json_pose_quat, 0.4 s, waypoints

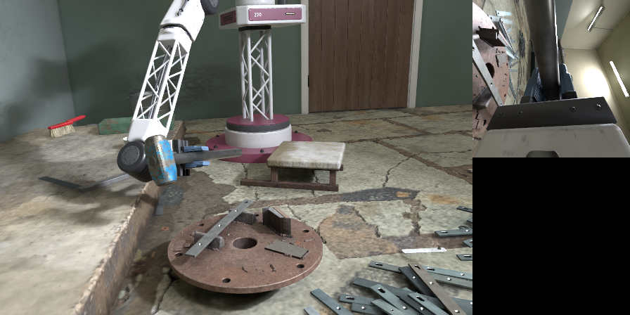R 929 -513 142, 59 80 13, -30 8 95, 28. Camera 1885 -723 404, -92 29 -27, 31 95 -5
{"arm": {"position": [0.929, -0.513, 0.142], "rotation": [0.338, 0.114, 0.651, 0.670], "gripper": 0.028}}

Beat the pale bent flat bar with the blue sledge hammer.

{"arm": {"position": [0.909, -0.527, 0.142], "rotation": [0.348, 0.102, 0.654, 0.664], "gripper": 0.000}}
